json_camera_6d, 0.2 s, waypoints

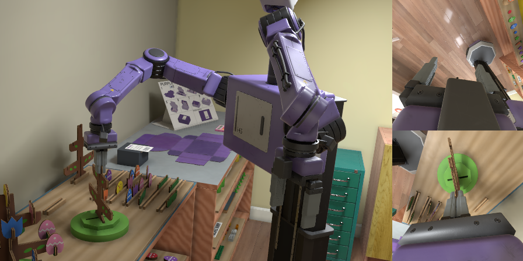R -306 122 1545, -6 96 27, -89 7 -45, 5. L 194 162 979, -6 96 27, -44 -27 86, 94. Base. Camera 1560, 6 -96 -27
{"right": {"position": [-0.306, 0.122, 1.545], "rotation": [0.454, 0.271, -0.849, -0.889, 0.073, -0.452], "gripper": 0.005}, "left": {"position": [0.194, 0.162, 0.979], "rotation": [-0.897, 0.067, -0.437, -0.438, -0.271, 0.857], "gripper": 0.094}, "base": [0.000, 0.000, 0.000]}

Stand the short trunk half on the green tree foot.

{"right": {"position": [-0.307, 0.122, 1.545], "rotation": [0.454, 0.271, -0.849, -0.889, 0.075, -0.452], "gripper": 0.000}, "left": {"position": [0.193, 0.162, 0.979], "rotation": [-0.897, 0.068, -0.437, -0.438, -0.271, 0.857], "gripper": 0.094}, "base": [0.000, 0.000, 0.000]}
